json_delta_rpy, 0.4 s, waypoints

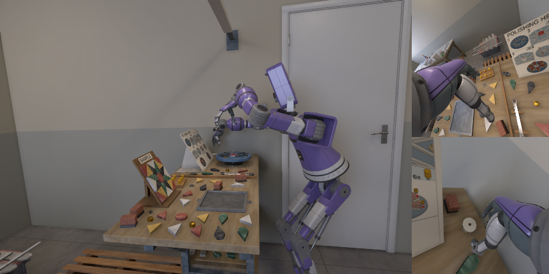R 430 -689 91, 0 1 -100, 30 -95 -1, 42, tips 15 8 118, 15 86 120, 6 44 74, -10 41 66. L 478 -79 343, 0 0 -100, -100 0 0, 96, tips 15 12 123, 21 -106 124, 4 -106 125, -13 -107 122. Base. Camera 816 1351 480, -14 -98 -15, -99 15 -5

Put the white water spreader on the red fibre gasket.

{"right": {"position": {"x": 17.4, "y": -33.4, "z": -39.9}, "rotation": {"roll": -0.5, "pitch": -0.1, "yaw": 8.1}, "thumb": {"thumb_x": -0.1, "thumb_y": -0.1, "thumb_z": -0.1}, "index": {"index_x": 0.0, "index_y": -0.1, "index_z": 0.1}, "middle": {"middle_x": 0.0, "middle_y": 0.0, "middle_z": -0.1}, "ring": {"ring_x": 0.0, "ring_y": 0.0, "ring_z": 0.1}}, "left": {"position": {"x": 0.2, "y": 0.0, "z": 0.0}}, "base": {"forward": 0.0, "left": 0.1, "turn_left": 0.0}}
